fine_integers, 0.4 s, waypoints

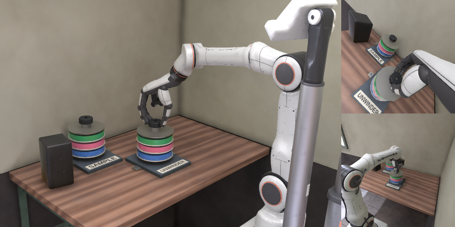R 603 13 171, 0 -1 -100, 97 25 0, 41, tips 21 35 176, 33 97 178, 8 97 178, -14 58 87, -30 57 78. Base. Camera -502 1082 757, 65 -68 -34, -71 -70 2
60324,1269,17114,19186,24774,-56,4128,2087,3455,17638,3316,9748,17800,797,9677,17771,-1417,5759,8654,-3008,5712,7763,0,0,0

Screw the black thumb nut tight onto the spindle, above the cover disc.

60274,1234,17042,20872,23382,-82,2725,2497,7324,16428,3084,7799,17286,764,7760,17070,-1409,5903,8147,-3020,5856,7369,6,5,0
